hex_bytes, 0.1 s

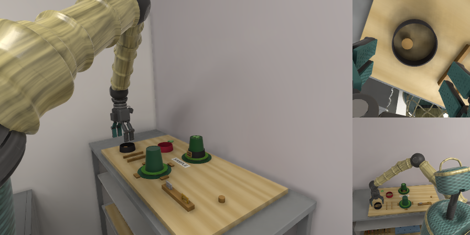R -277 321 999, 0 100 -1, 71 -1 -71, 98. Base. Camera 411, -1 22 97, 100 3 0

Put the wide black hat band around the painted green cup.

84480286F80D7FF8002FF800800800
